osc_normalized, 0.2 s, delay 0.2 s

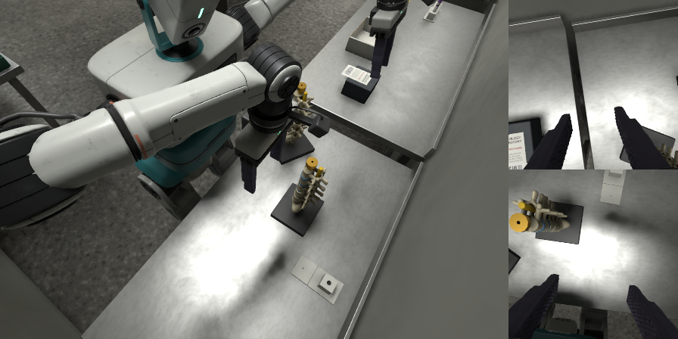R 349 -76 373, 0 0 -100, 1 -100 0, 90. L 425 420 365, 25 0 -97, 0 -100 0, 56. Base. Camera 495 -337 873, -28 43 -86, 82 58 2

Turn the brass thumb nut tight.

done
